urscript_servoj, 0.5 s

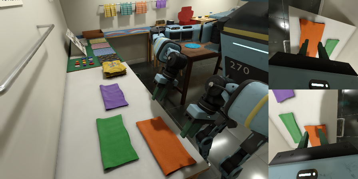R joints 109 43 -97 127 55 -82 -2, 464 -158 904, 43 -1 -90, -90 0 -43, 33. L joints 109 29 -97 121 55 -87 5, 461 84 904, 43 1 -90, 90 0 43, 33. Torso joints 426. Base. Camera 741 342 1349, -25 -79 -56, -94 33 -5
servoj([1.9072, 0.7530, -1.7010, 2.2129, 0.9580, -1.4330, -0.0400]) # right
rq_move(178) # right
servoj([1.8998, 0.5071, -1.6898, 2.1176, 0.9685, -1.5151, 0.0891]) # left
rq_move(179) # left
set_torso([0.426])
set_base([0.000, 0.000, 0.0000])

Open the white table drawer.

servoj([1.9065, 0.7534, -1.7009, 2.2086, 0.9599, -1.4299, -0.0440]) # right
servoj([1.8995, 0.5056, -1.6896, 2.1124, 0.9704, -1.5135, 0.0860]) # left
set_base([0.003, -0.001, 0.0000])
